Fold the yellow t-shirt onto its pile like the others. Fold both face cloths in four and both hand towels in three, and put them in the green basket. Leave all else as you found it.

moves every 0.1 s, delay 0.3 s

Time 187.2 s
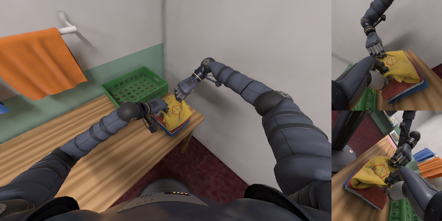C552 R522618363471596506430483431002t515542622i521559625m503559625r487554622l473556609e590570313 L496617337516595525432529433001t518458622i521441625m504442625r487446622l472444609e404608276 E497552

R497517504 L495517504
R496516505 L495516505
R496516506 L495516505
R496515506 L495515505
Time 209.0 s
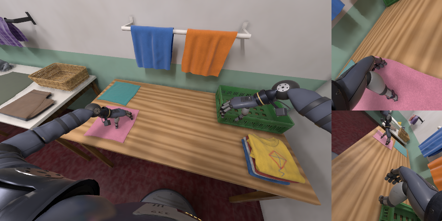C548 R581610340496600501406496533051t515514624i521580625m504580625r487581622l472583609e630561260 L432652359501600501427501432094t514509624i521399625m504399625r487399622l473403606e377585276 E514548

L532502494i499500501
L532502494
L532502494
L532502494
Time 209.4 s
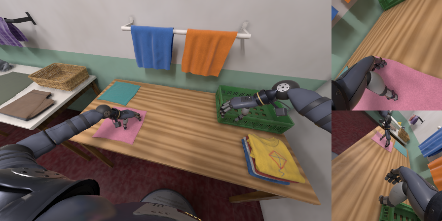C548 R581610340496600501406496533051t515514624i521580625m504580625r487581622l472583609e630561260 L446652356501600501427501432093t515507624i521399625m504398626r487399622l473403606e381591278 E514548

L532502494t501496501r500503500l499499500
L532502494500501500500t500492502i500502501m500501500
L532502493t500486502i500505501m500503500
L532502493t501487502
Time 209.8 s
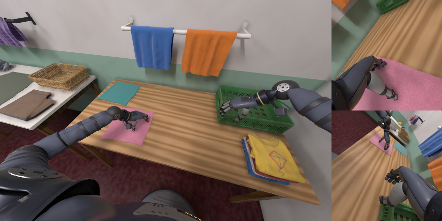C548 R581610340496600501406496533051t515514624i521580625m504580625r487581622l472583609e630561260 L460652354501600501427502432093t515507624i520399626m504398626r487399622l473403606e387598281 E514548

L532502494r500501500
L532502494t502497500r500502500l500501501
L532502494t502500500i501499500r500502500
L532502494t502503499i501498499r500502500
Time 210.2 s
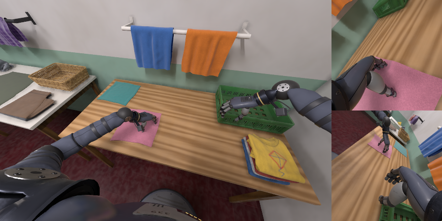C548 R581610340496600501406496533051t515514624i521580625m504580625r487581622l472583609e630561260 L475651351501600501426501432080t513497626i520404627m504401626r487402622l472402606e396605285 E514548

L532502494t502503499
L532502493t502503499i500498499m500499499l500499500
L532501494r500502500l500501500
L532502494t501500500m501500500
